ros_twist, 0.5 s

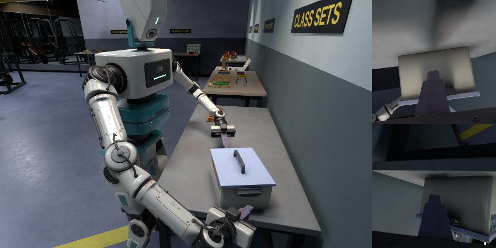R 592 -218 67, 26 90 -34, -96 28 0, 0. L 439 115 67, 41 -84 -34, 90 44 0, 0. Base. Camera 616 -768 606, -38 83 -40, 91 41 -1

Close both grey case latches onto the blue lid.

right_twist: {linear: {x: -0.025, y: 0.053, z: 0.017}, angular: {x: 0.00, y: 0.00, z: 0.00}}
right_gripper: {position: 0.000}
left_twist: {linear: {x: 0.026, y: -0.054, z: 0.018}, angular: {x: 0.00, y: 0.00, z: 0.00}}
left_gripper: {position: 0.000}
cmd_vel: {linear: {x: 0.000, y: 0.000}, angular: {z: 0.000}}
